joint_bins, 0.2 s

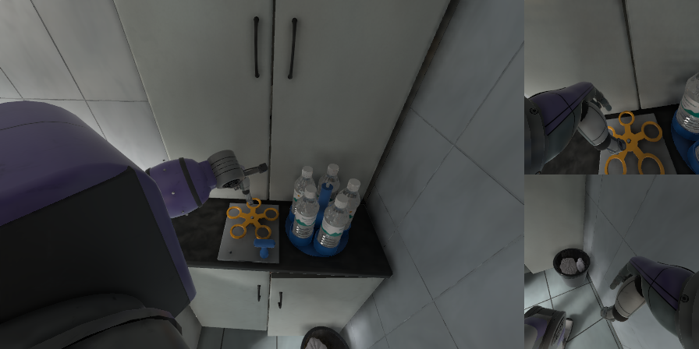R joints -22 27 -26 76 -19 -15 74, 116 -227 605, -14 24 -96, 95 -25 -20, 25, tips 15 19 125, 15 75 126, 7 44 74, -10 40 66. L joints 4 56 -6 115 21 -77 86, 406 402 964, 20 -15 -97, -58 -81 1, 43, tips 15 -7 124, 15 -86 125, 7 -43 74, -10 -40 66. Torso joints 541. Base. Head 40 40. Camera 65 55 1446, 59 49 -64, 64 -77 0

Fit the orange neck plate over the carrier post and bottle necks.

128 128 128 128 128 128 128 67 128 128 128 128 128 128 128 128 128 128 128 128 125 116 119 111 113 146 129 114 128 128 128 128 128 128 128 128 128 128 128 128 128 128 128 128 128 128
